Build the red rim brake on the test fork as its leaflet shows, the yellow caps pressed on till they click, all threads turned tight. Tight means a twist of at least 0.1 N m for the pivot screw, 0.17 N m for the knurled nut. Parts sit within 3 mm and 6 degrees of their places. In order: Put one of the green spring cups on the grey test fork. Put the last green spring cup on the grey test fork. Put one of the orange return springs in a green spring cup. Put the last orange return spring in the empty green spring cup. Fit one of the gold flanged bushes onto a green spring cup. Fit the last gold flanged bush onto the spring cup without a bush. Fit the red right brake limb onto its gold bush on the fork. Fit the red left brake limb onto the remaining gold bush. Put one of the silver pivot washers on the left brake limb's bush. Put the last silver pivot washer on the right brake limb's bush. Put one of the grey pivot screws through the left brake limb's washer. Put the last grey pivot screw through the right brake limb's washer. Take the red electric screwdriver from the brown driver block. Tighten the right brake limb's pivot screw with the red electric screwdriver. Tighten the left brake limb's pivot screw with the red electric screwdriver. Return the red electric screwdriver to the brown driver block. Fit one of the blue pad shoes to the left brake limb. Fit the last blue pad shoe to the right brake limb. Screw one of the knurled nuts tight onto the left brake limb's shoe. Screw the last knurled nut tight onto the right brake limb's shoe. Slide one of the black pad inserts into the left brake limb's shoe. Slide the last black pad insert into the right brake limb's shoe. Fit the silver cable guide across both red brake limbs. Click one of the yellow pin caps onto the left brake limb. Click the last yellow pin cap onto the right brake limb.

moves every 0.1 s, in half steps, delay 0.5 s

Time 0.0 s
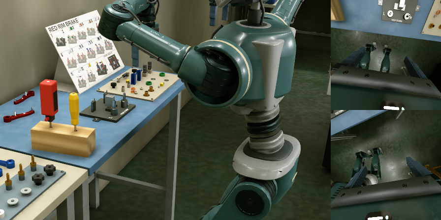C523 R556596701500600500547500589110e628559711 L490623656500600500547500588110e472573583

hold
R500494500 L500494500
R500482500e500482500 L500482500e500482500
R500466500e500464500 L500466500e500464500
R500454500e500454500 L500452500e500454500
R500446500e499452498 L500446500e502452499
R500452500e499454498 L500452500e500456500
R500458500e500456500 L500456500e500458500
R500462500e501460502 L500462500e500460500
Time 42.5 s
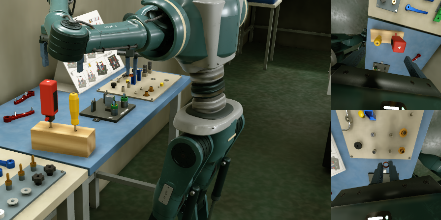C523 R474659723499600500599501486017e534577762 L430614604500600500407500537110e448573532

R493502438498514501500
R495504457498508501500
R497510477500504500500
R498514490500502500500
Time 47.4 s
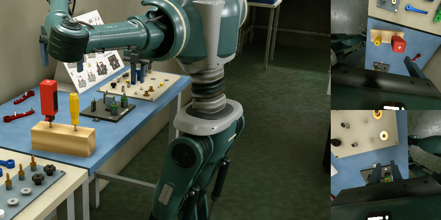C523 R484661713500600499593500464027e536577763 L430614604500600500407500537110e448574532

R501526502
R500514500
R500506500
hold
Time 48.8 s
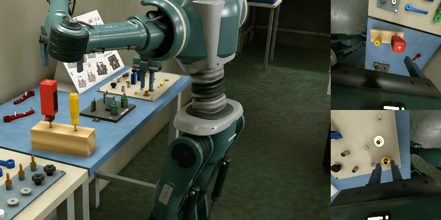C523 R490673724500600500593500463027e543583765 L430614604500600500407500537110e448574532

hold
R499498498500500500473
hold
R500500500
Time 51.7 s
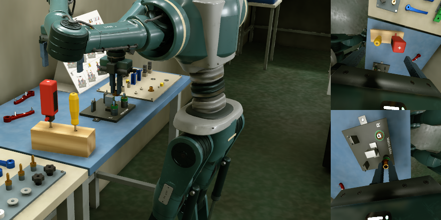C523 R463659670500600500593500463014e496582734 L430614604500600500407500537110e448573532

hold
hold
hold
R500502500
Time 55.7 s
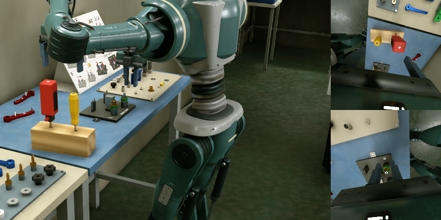C523 R478661702499600500593501463027e525578759 L430614604500600500407500537110e448574532

R531514569
R523528555
R516544539499502498500
R509548522
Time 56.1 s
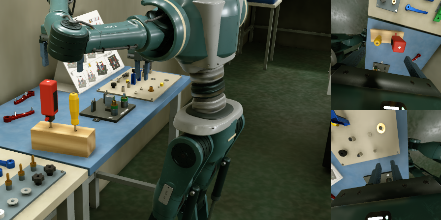C523 R486661720499600500593501464027e540576764 L430614604500600500407500537110e448573532

R504540509500500500500
R501526502
R500514500
hold
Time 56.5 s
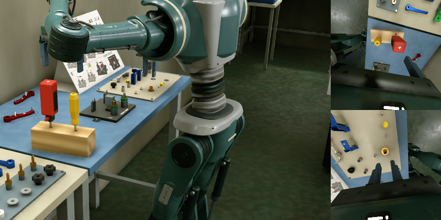C523 R493664735499600500593500464027e555578766 L430614604500600500407500537110e448573532

hold
hold
hold
hold
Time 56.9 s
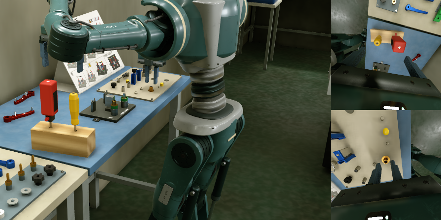C523 R495672738500600499593500463027e555581766 L430614604500600500407500537110e448573532

hold
R500514500
R500528500e489504500
R500530500
R498520501
R500512500
hold
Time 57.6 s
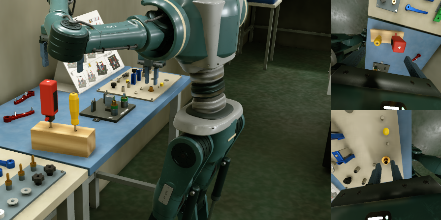C523 R495673738500600500593500463027e555582766 L430614604500600500407500537110e448573532

hold
R500500500501500502473
hold
R502500499500500500500
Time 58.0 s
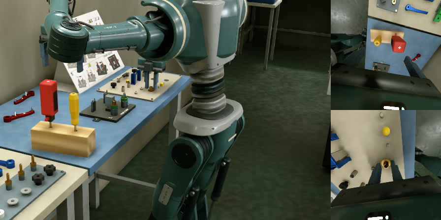C523 R495679738500600500593500463027e552583766 L430614604500600500407500537110e448574532

hold
R500500500
hold
hold
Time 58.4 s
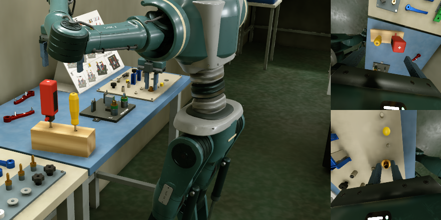C523 R495679739499600500593501463027e552584766 L430614604500600500407500537110e448574532

hold
hold
hold
R500478500
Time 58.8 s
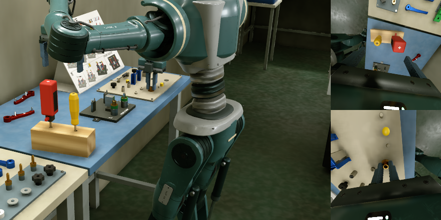C523 R495679738500600500593500463014e552584766 L430614604500600500407500537110e448574532

R499454498
R497436493
R493430483
R484434468
R477450451e461478495
R469470437e438484491
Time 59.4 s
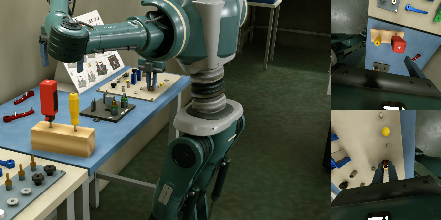C523 R495677738500600500593500463014e553583766 L430614604500600500407500537110e448574532

R464486426e423494487
R458494416e409500480
R455500408e401500472
R454500407e403506465
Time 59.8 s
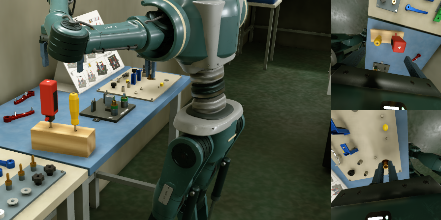C523 R493663735499600500593501463014e555578766 L430614604500600500407500537110e448574532

R453500405e403512456
R455500408e411510453
R459500419500500500500e420506449
R469502437
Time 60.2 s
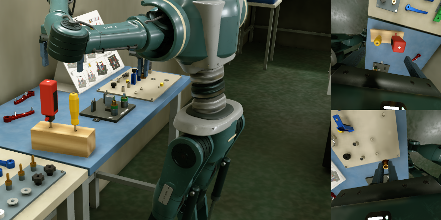C523 R484659717500600500593500463014e533576762 L430614604500600500407500537110e448574532

R480504457
R489508479
R494514492
R498514496
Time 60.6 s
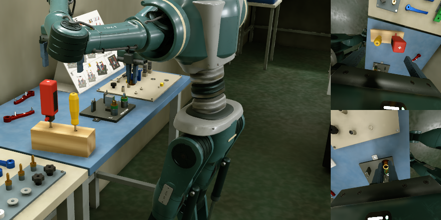C523 R475659699500600500593500463014e518577755 L430614604500600500407500537110e448574532

R499508498
hold
hold
hold
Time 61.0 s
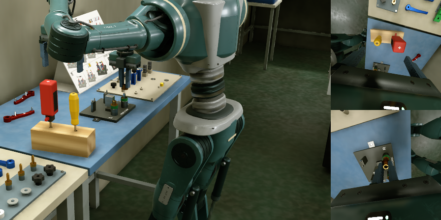C523 R470660689500600500593500463014e508579748 L430614604500600500407500537110e448574532

hold
hold
R500502500
R501506502
R502508499
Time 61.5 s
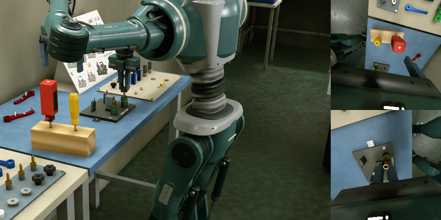C523 R470662688500600500593500463014e508580747 L430614604500600500407500537110e448574532

R500508500
R500510500
R500510500
R500510500
R500510500
R500510500
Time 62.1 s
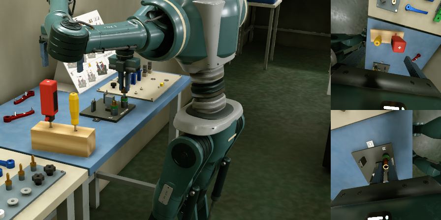C523 R470663688500600500593500463014e508581747 L430614604500600500407500537110e448574532

R500510500
R500510500
R500510500
R500508500
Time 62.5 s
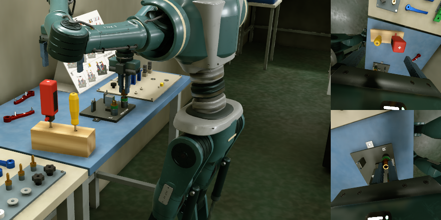C523 R470665689500600500593500463014e507582747 L430614604500600500407500537110e448574532

hold
hold
hold
R500500500500500500510
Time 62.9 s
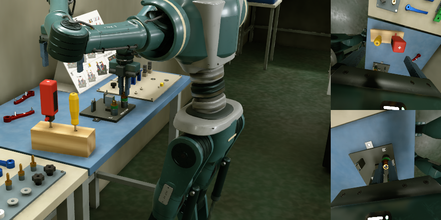C523 R470667689500600500593500463014e507583747 L430614604500600500407500537110e448574532

hold
hold
hold
R500488500 L492504508500502500460
R500468500 L477514523500504500460
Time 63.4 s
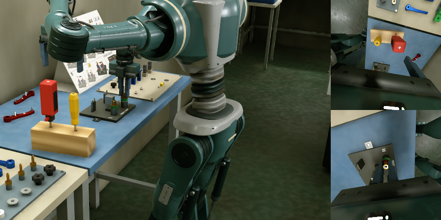C523 R470668688500600500593500463014e507584747 L430614604500600500407500537110e448574532

R501446502 L458524539498506501460
R502428504 L441532555498508501460
R504424516 L432536566500510500460
R508428529 L427540570500512500460
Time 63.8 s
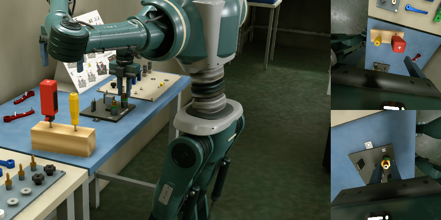C523 R470668688500600500593500463024e507584747 L430614604500600500407500537110e448574532

R512444545 L426542570501512502460
R517464560e555474533 L427540570501512502466e456490577
R520480574e566482537 L426540570501512502500
R525492585 L426538570501512502500
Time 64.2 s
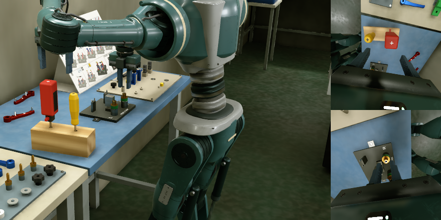C523 R470657689500600500593500463024e509578748 L421619612500600499409500541080e441570540

R525500591 L426540570501512502500
R528502597 L426540570501512502500
R528500601 L427540570503512501500
R528500601 L430538566503512501500
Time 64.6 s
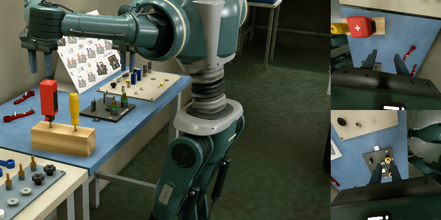C523 R473645700499600500593501463024e522570757 L404629629500600499413501550040e428567561

R528500601 L436542560501510502500
R528500601e568502508 L447548550501508502500
R528500597e565500505 L461556536501506502500
R525500589e555504503 L475560523501504502500
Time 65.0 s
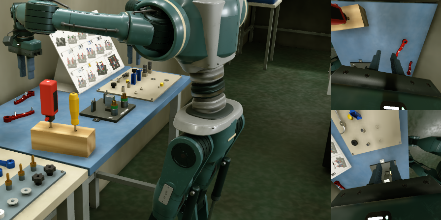C523 R478644717500600500593500463024e536571762 L390636643500600499417501556028e423569576

R520500574e539506501 L486560513
R516502554e526504500 L493558505
R510508533 L498554501
R505516517500500500500 L500552500
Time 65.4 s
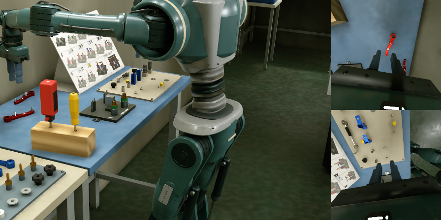C523 R484644739500600500593500463024e553572766 L377646656501600499422501562028e421577596

R500518506 L500546500
L499540498
L500526500
L500514500
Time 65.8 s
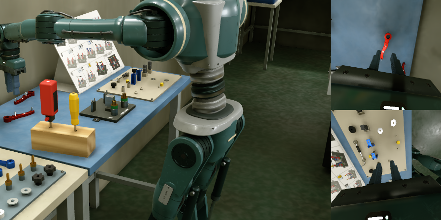C523 R489644756500600500593500463024e562573766 L374658659500600500423500564028e422585605

L498506501
hold
hold
hold
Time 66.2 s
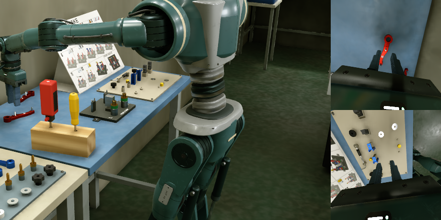C523 R490647758500600500593500463024e563574766 L374669659500600500423500564028e423591607

hold
hold
L502516499500502500500
L503532501
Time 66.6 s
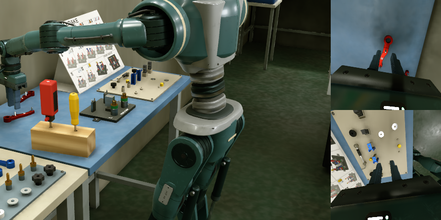C523 R490647758500600500593500463024e563574766 L373671659500600500423500564028e424592608

L503538501
L501534502
L500530500
L500526500
hold
L500504500
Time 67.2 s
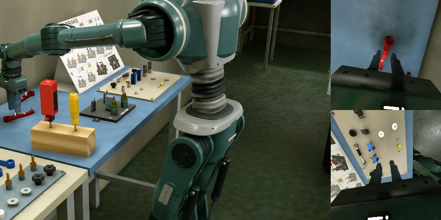C523 R490647758500600500593500463024e563574766 L374675659500600500423500564028e424594609

L500500500
L500500500498500501472
hold
L500500500
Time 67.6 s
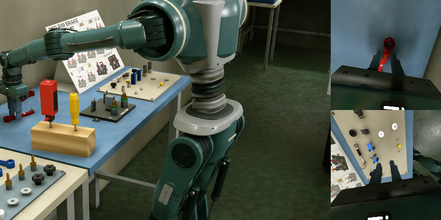C523 R490647758500600500593500463024e563574766 L374681659500600500423500564028e426599612

hold
hold
hold
hold
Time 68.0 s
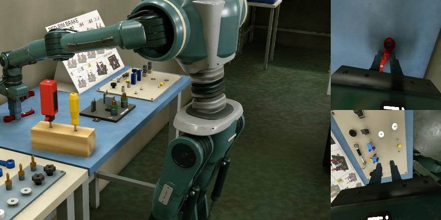C523 R490647758500600500593500463024e563574766 L374681659500600499423500564017e426599613

hold
L500476500
L500450500
L503428503502498499500
L513420505502492499500
L531424511500482500500
L549438518500470500500e489448470
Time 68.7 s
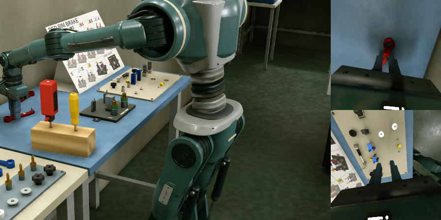C523 R490647758500600500593500463024e563574766 L374681659500600499423500564016e426599613

L565460525500460500500e494458476
L577478528500452500500e496468486
L590494534499446498500
L601498538502438499500
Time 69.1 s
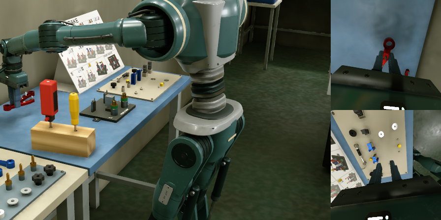C523 R490647758500600500593500463024e563574766 L375668660499600500422500562016e423590606

L604500541502436499500
L604500541502436499500
L606500540500434500500
L608500539500432500500
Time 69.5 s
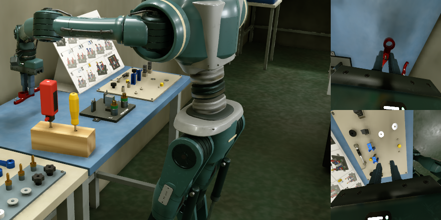C523 R490647758500600500593500463024e563575766 L388658664499600499408499539016e421581600

L606500540500434500500e510486544
L606500540502434499500e512488549
L606498540501432497500e516492558
L606498540501434497500
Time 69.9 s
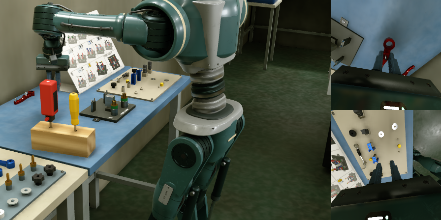C523 R490647758500600500593500463024e563574766 L413658673499600500401499487016e422577604

L601500538500438500500
L595500536500442500500
L573500528500454500500
L551504518500468500500
